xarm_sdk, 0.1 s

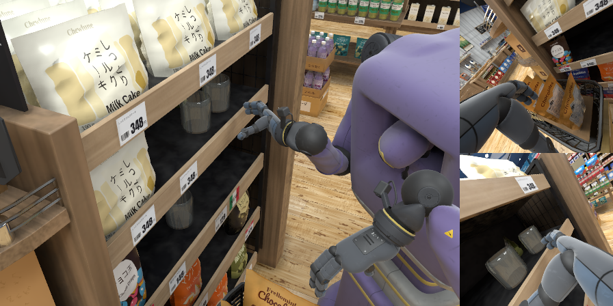R 484 -279 311, 85 -45 -25, -46 -89 2, 83, tips 17 -31 90, 26 113 92, 7 113 92. L 466 190 254, 0 0 -100, -100 0 0, 83, tips 17 11 104, 26 -92 107, 7 -92 107. Camera 799 542 808, -27 -78 -56, -95 32 1
right.set_servo_cartesian([484.0, -279.1, 311.1, 174.8, -75.2, -22.6])
right.set_gripper_position(850)
right.move_thumb(17.3, -31.0, 90.0)
right.move_index(26.3, 113.2, 92.2)
right.move_middle(7.2, 113.2, 92.2)
left.set_servo_cartesian([466.4, 189.9, 254.4, -179.9, -0.2, -89.9])
left.set_gripper_position(850)
left.move_thumb(16.8, 10.8, 104.2)
left.move_index(26.3, -91.8, 106.6)
left.move_middle(7.2, -91.8, 106.6)

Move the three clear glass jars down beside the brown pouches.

right.set_servo_cartesian([493.5, -300.1, 337.9, 174.8, -75.7, -25.5])
right.move_thumb(16.7, -32.0, 89.8)
right.move_index(26.3, 113.4, 91.5)
right.move_middle(7.2, 113.3, 92.1)
left.set_servo_cartesian([466.5, 189.7, 254.8, -179.9, -0.2, -89.9])
